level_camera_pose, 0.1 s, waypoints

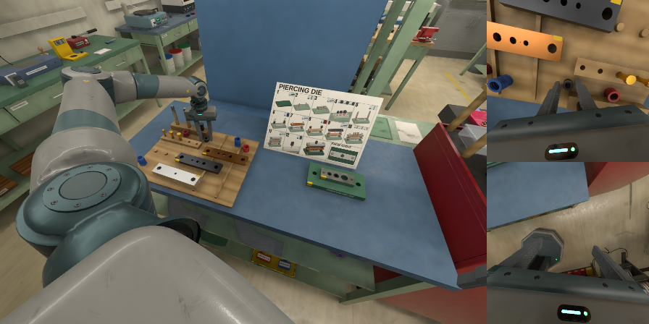R 468 410 17, 0 100 0, 74 0 -67, 128. L -184 610 697, 0 100 0, -100 0 -1, 39. Base. Head 42 48. Camera 643, 0 75 66, 100 0 0
R617603254500600500574500433128 L454652424500600500400500499039 B500500500 E500500

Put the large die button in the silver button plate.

L454652424500600500400500499000
